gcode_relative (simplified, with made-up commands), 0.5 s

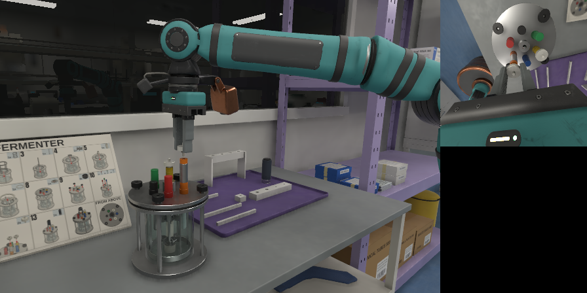R 592 491 1086, 0 0 -100, 100 -1 0, 26. Base. Camera 18 842 1212, 77 -61 -19, -62 -78 2

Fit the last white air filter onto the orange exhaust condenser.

G91 G1 X0.2 Y-0.1 Z-10.9 A0.0 B0.0 C0.0 S0.4
